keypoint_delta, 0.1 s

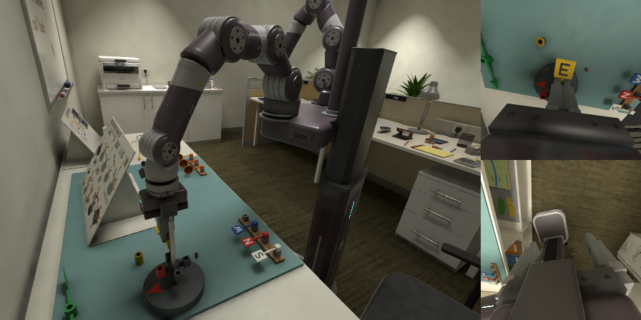R 187 235 1249, 0 100 0, 65 0 76, 94. L -152 404 464, 0 100 -1, 84 0 54, 4. Base. Camera 528, 2 39 92, 100 -6 0

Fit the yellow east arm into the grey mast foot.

R500500500 L497504497496500497503500502 B500500500
